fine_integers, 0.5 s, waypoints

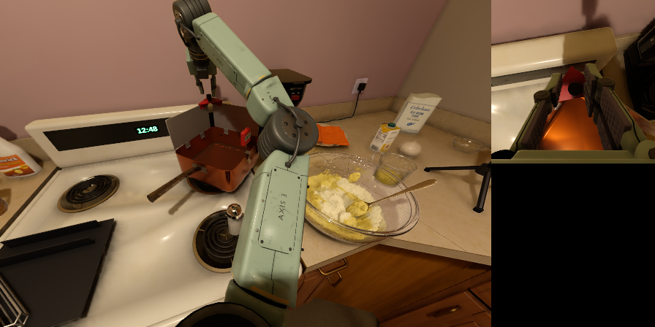R 915 -87 1192, 59 -9 -80, -17 -99 -1, 29. Base. Camera 238 -25 1360, 75 -23 -62, -30 -95 0
91493,-8689,119166,29326,-2544,9680,2877,0,0,0

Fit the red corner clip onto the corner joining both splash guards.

92116,-8485,119249,30187,3148,11030,2877,17,-39,-1
